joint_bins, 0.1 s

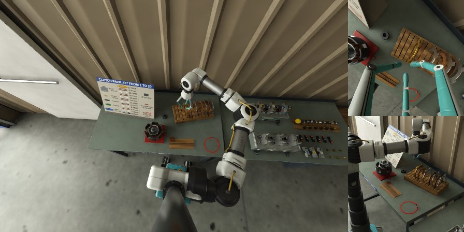R joints 92 20 -88 80 -88 93 -48, 546 20 243, -1 1 -100, 31 -95 -1, 31, tips 0 -21 200, 19 11 199, -20 11 199. Torso joints 463. Base. Camera 40 7 1116, 41 9 -91, 20 -98 0

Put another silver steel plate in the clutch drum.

128 131 128 120 127 128 114 35 128 128 128 128 128 128 128 128 128 128 128 128 128
